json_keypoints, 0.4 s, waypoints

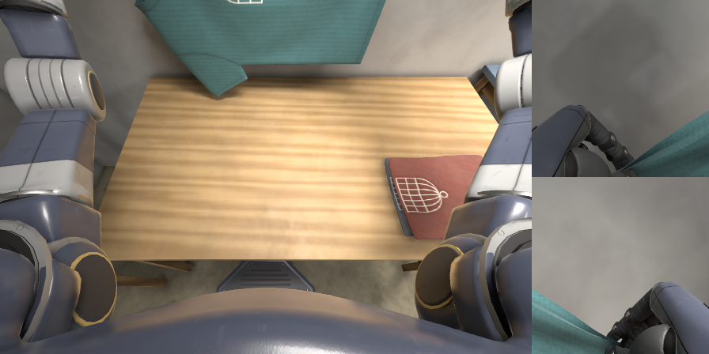R 794 -305 1337, 65 0 -76, 76 0 65, 0, tips 15 36 125, 21 52 126, 2 50 126, -12 47 122, -27 49 109. L 796 312 1337, 64 0 -76, -76 1 -64, 1, tips 16 -35 125, 21 -51 126, 9 -51 127, -12 -47 122, -28 -49 109. Base. Head 0 62. Camera 100 0 1431, 47 0 -88, 0 -100 0
{"right": {"points": [716.1, -304.7, 1428.3, 786.3, -304.8, 1330.5, 801.5, -304.8, 1343.5], "thumb": [15.5, 35.7, 124.7], "index": [21.0, 51.7, 126.1], "middle": [2.4, 49.7, 126.1], "ring": [-12.4, 46.8, 122.0], "little": [-27.2, 49.1, 109.4]}, "left": {"points": [718.6, 312.2, 1428.5, 787.8, 312.0, 1329.9, 804.2, 311.8, 1343.7], "thumb": [15.8, -34.6, 124.8], "index": [21.0, -50.7, 125.8], "middle": [8.8, -51.3, 126.8], "ring": [-12.3, -47.3, 121.9], "little": [-28.0, -49.1, 109.5]}, "base": [0.0, 0.0, 0.000], "head": [-0.001, 1.080]}

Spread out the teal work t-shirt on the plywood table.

{"right": {"points": [716.5, -305.5, 1429.3, 786.1, -304.9, 1331.1, 801.4, -304.8, 1343.9], "thumb": [19.7, 72.9, 106.4], "index": [18.6, 29.9, 115.5], "middle": [5.2, 38.0, 119.3], "ring": [-12.4, 46.7, 122.0], "little": [-27.1, 49.1, 109.4]}, "left": {"points": [719.9, 312.4, 1429.0, 789.3, 312.5, 1330.6, 804.6, 312.4, 1343.5], "thumb": [20.0, -71.8, 106.8], "index": [18.8, -28.8, 115.5], "middle": [5.4, -38.3, 119.5], "ring": [-12.3, -47.5, 121.9], "little": [-27.9, -49.1, 109.4]}, "base": [0.5, -0.3, 0.000]}
